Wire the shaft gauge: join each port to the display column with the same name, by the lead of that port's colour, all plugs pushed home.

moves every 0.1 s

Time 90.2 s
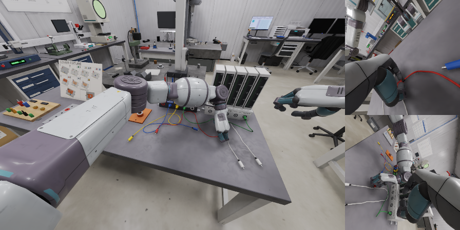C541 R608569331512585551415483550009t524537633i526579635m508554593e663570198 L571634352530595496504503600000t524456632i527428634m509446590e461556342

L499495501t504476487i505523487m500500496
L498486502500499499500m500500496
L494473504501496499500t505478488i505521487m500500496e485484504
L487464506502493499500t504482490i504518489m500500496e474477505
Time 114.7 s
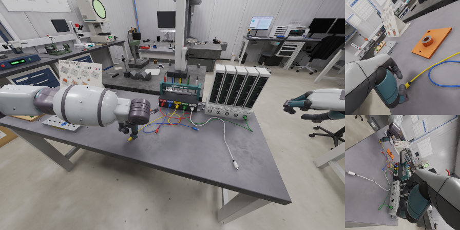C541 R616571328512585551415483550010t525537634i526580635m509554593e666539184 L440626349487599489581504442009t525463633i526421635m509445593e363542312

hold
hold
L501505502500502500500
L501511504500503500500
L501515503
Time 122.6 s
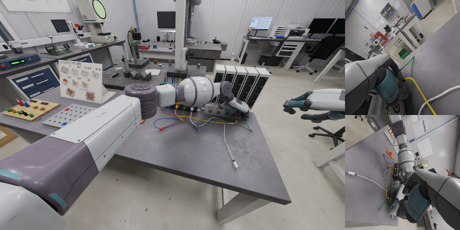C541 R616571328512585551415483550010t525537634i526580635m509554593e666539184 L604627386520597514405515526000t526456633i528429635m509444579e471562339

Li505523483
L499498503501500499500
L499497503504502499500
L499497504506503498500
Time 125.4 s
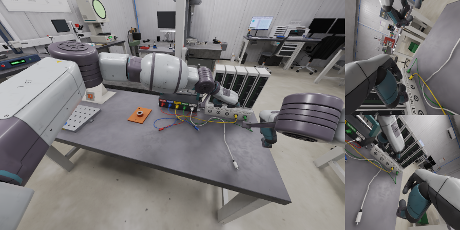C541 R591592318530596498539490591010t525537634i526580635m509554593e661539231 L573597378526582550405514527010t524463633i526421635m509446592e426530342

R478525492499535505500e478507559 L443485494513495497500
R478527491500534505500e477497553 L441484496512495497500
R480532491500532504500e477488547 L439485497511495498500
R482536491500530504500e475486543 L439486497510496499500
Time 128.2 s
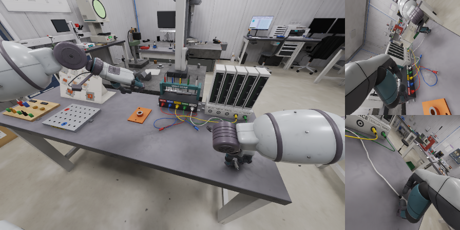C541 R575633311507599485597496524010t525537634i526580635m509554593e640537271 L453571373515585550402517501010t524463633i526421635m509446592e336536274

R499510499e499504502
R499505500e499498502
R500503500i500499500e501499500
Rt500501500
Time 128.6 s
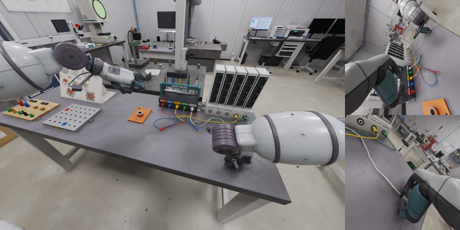C541 R575634312507599486597496524009t524537633i526580635m509554593e640537272 L453571374515585550402517501010t524463633i526421635m509446592e336536275

Rt500503499i500496499m500500497
Rt500507497i501493497m500499496
Rt502515494i503486494
Rt503522489i504480490m500500496
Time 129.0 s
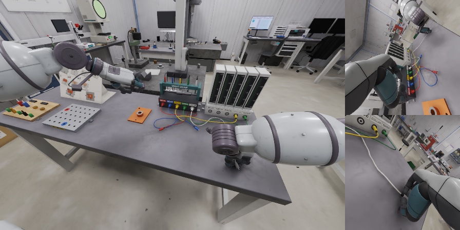C541 R575635311507599486597496524000t525544631i528573632m509553589e640537272 L453571374515585550402517501010t524463633i526421635m509446592e336536274

Rm500500496
R500499500t502516493i502486494m500500496
R500492500t502511496i502489496m500500496
R500483501500497501500t502507497i502492497m500500496
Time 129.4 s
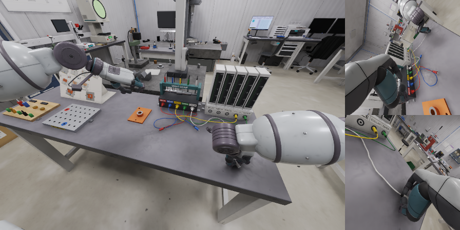C541 R575633311507599486597496525000t524545631i527573634m509554584e640537271 L453571373515585550402517501010t524463633i526421635m509446592e336536274

R501471505499490502500i501492496m500500496e508478488
R502463510499483502500m500500496e509471484
R504463516499475503500t502511495i502488495m500501497e513471476
R504470520497468504500t503514494i503486494e517475470
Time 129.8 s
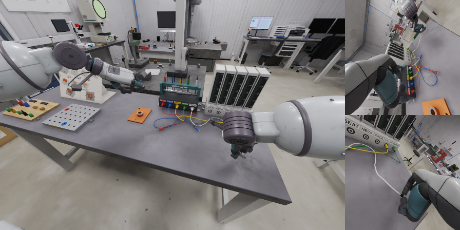C541 R576618317508599485585501553000t524545632i527572634m509554579e644526264 L453571373516585550402518501010t524463633i526421635m509446592e336536274

R505478524497466503500t503517492i503484492m500502499e517483470 Le500498499
R505485525497466503500t504519490i503482489e517491470
R505491527497466503500t504521488i503480487e516495472
R506495527497465503500t505524487i505478486e512496475
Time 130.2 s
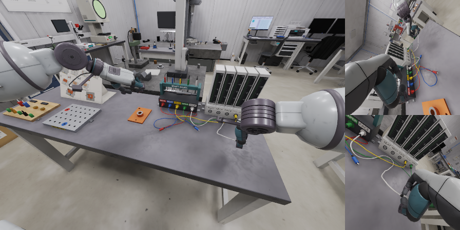C541 R578613328512598484548508588000t523545632i527572634m509556579e650521253 L453571374516585550402517501010t524463633i526421635m509446592e336537275

R506496528496465503500
R506499528496466502500t505523487
R505499529496467501500i505478485
R505502528496468501500e501500498
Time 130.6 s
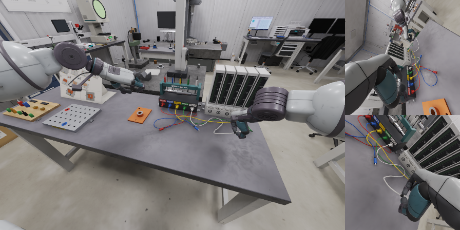C541 R581611340519597484499516599000t523546632i527572635m509556579e653520248 L453571374515585550402517501010t524463633i526421635m509446592e336537275

R505502528497469501500e498497502
R505503527497471500500
R505504526497472499500
R504502527497473499500
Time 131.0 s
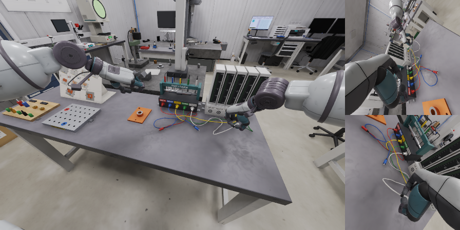C541 R583612352526596489457521588000t523546632i527572635m509556579e651519251 L453570373515585550402517501010t524463633i526421635m509446592e336536274

R504505525497474498500e492502516
R505506525498474498500e491504517
R505507526498474498500
R505511526498474497500
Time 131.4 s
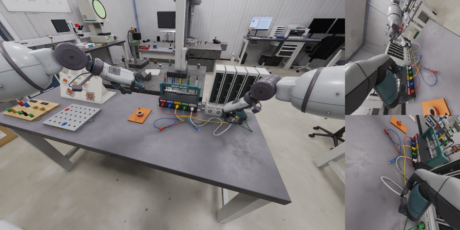C541 R585615363531595496427526564000t523546632i527572635m509556579e647522259 L453571374515585550402517501010t524463633i526421635m509446592e336536275

R506512529499473497500
R507518530499473496500
R507525531499476496500e481522530
R507528531499480497500e480521528
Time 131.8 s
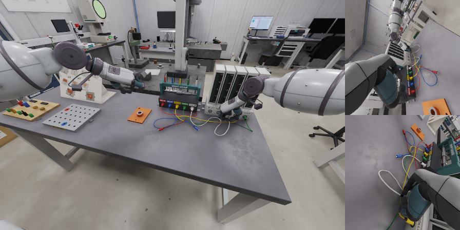C541 R588623377535593507411531532000t523546632i527572635m509556579e641530270 L453571373515585550401517501010t524463633i526421635m509446592e336536274

R506523524500488498500e484518522
R504513516501495499500e490511513
R502505507501498499500
Rt506521489
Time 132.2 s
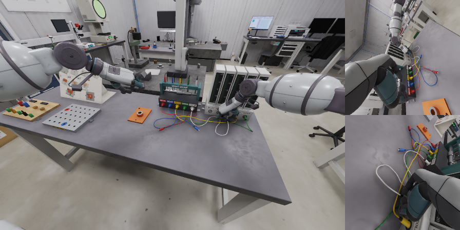C541 R590629383536593510409532524000t523546632i527572635m509556579e636536276 L453571374515585550402517501010t524463633i526421635m509446592e336536274

Rt505517491i504482488m500501498
Rt505514494i503485491m500501497
Rt504510496i502489493
R503501504498501501500t504509497i502490494m500499500
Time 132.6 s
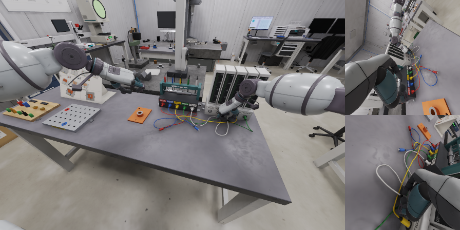C541 R590629383536593510409533524000t524545632i527572635m509557576e636536276 L453571374515585550402517501010t524463633i526421635m509446592e336536274

R505502508497502501500
R504502508
R501501505
Rt502510495m500500502
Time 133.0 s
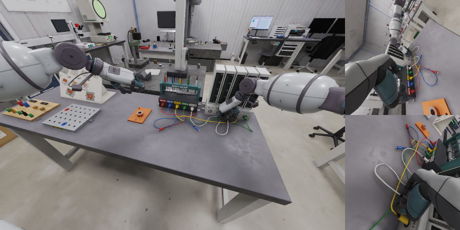C541 R591629386535593507409532525000t525545633i527572634m509556577e634538279 L453571374515585550402517501010t524463633i526421635m509446592e336536274

hold
hold
R500500501500497500500
R499499502499494499500
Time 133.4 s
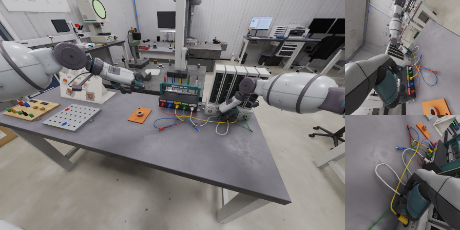C541 R591629386535593508408532522000t525545633i527572634m509556579e633538279 L453571374515585550402517501010t524463633i526421635m509446592e336536275

R499499502
R500499503
R501500503
R501500503
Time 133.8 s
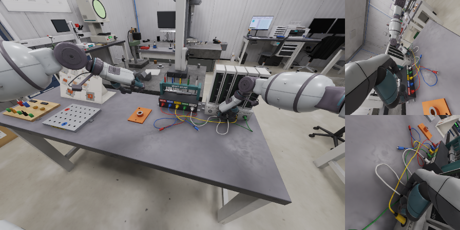C541 R592629387535593508408533520000t525545633i527572634m509556579e632538280 L453571374515585550402517501010t524463633i526421635m509446592e336536274

R500499503
R501498504
R501498505t502513494i502488492
R501498505t502515493i503485491
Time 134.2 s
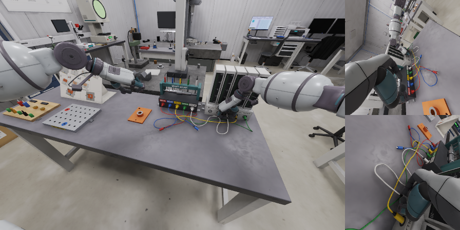C541 R592628388536593508408533520000t526545633i527572634m509556579e631539281 L453571374515585550402517501010t524463633i526421635m509446592e336536275

R501498504t503518491i504483489
Rt502520490i504481488
Rt503522488i505479486
Rt503523487i505478485
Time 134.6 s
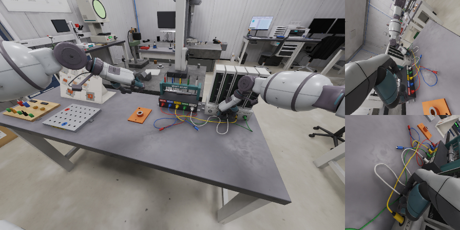C541 R592628389536593508408533520000t526545633i527572634m509556579e631539282 L453571374515585550402517501010t524463633i526421635m509446592e336536275

R501498502501500500500
R501497503502497500500
R501495504503495499500e501497499
R502495505503495499500e501496498
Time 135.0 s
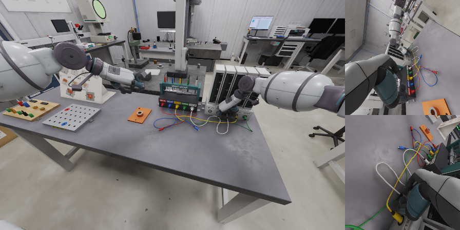C541 R592628389536593513407534516000t527546633i527572634m509556579e632538281 L453571374515585550402517501010t524463633i526421635m509446592e336536275

R502494507503496500500e500498500
R502495508502498500500e498498502
R503495509
R503496511t500523486i504478486
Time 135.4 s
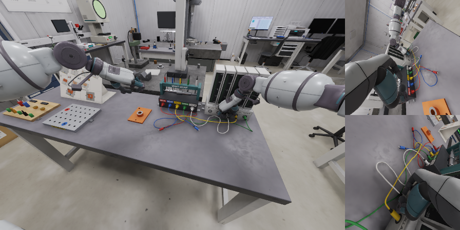C541 R592627390536592515407534514000t529546633i527572635m509556579e631538281 L453570374515585550402517501010t524463633i526421635m509446592e336536275

R503497510
R503497508
hold
R503497507
hold
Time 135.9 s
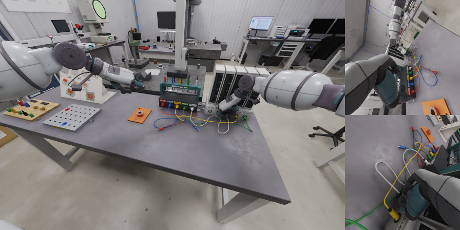C541 R592627391536592515407534513000t530546633i528572635m508556579e631539282 L453571374515585550402517501010t524463633i526421635m509446592e336536275

Rt499518489i502482489 L501502502500499500500
R502498503t499506497i500493497 L503505501499495500500
R501499500t500499500i499500500 L507509500498490500500
R501500499i499501500 L510511500498487501500
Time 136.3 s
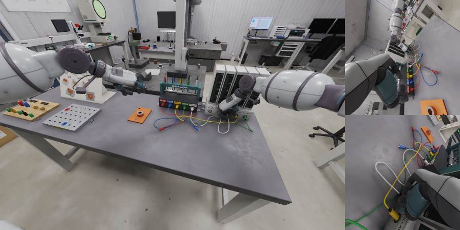C541 R592627391536592516407534514000t529545633i528573635m509556579e632538281 L455573373510586550402517491010t524463633i526421635m509446592e337536275

Rt500499500i500501500 L511511498498485500500e503496506
R501499500i500501500 L511511498498483499500e504496507
R501498500t500497500i500502500 L511511498499483499500e505497509
R500494502t498494500i499505499m500498504 L512512497499483498500e507498511
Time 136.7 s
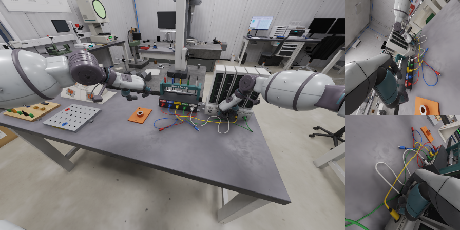C541 R592627391536592516407534514002t529543633i528576636m509556579e632538281 L459579372499588548407518466010t524463633i526421635m509446592e338535279

R498485502t497494500i498506499m500499505 L512512497500483498500e507497513
R496470490503501501500t496495500i498504500m500499512 L513512498500482497500e509497517
R497457475506502502500i499501500m500501510 L513514498500480497500e513497521
R503453462510503502500t498499500i500499500m500500509 L515515496500478497500
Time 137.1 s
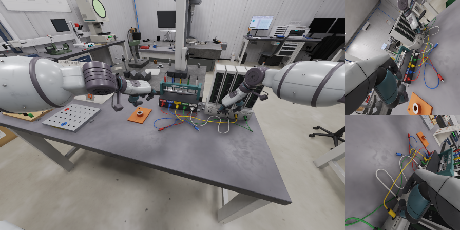C541 R591612384535591521407532518010t525537633i526581635m508555591e638531274 L464585371490589545421521442010t524463633i526421635m509446592e343534285

R510455455515504502500m500500503e543476437 L518515495500475497500
R517458452520504501500i500499500 L520519497498472497500
R520462451522505501500 L522523498495470497500
R521466450521506503500 L521528499492469497500e549498553
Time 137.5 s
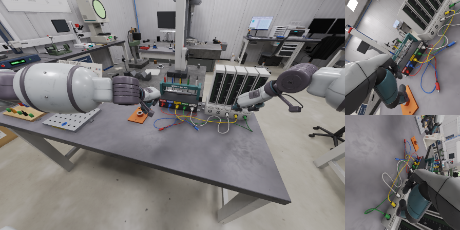C541 R598594365537582545408523533009t525537633i526580635m509554593e656524243 L472594370479592533453520414010t524463633i526421635m509446592e356533304

R523467450518506505500 L520531499491469497500e553500550
R525467451511506509500 L519536498490469496500e551507544
R526467452505506514500 L518542498489470494500e546515536
R527468454500506519500 L515550498491474494500e539522528
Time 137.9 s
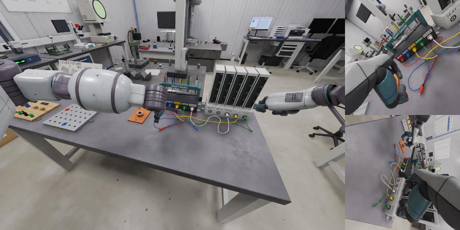C541 R608580344529579554410502544009t525537633i526580635m509554593e665529208 L480611368478597508497508400010t524463633i526421635m509446592e376536322

R527468456497505521500 L511552499494480496500e530525520
R523476463497504518500 L506540499497488498500e520520512
R517485473499504512500 L503522500500494499500
R509494486500502506500 L500511499
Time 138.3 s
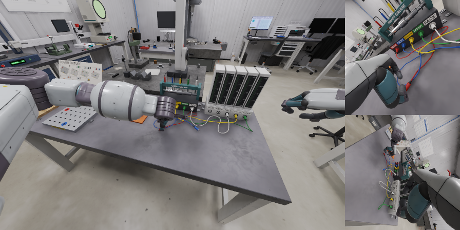C541 R616571329513585551415483550009t525537633i526580635m509554593e666536185 L482626367480598501514504401010t524463633i526421635m509446592e385544328

R503498496
hold
hold
hold
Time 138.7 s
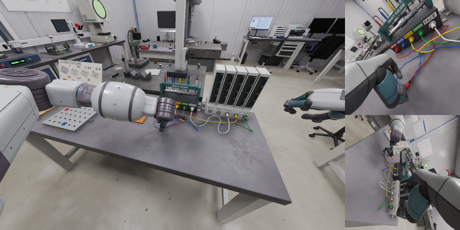C541 R617571328513585551415483550009t525537633i526580635m509554593e666536183 L482626367480598501514504401010t524463633i526421635m509446592e385545328

R500500500
hold
L500499500
hold
L501500500
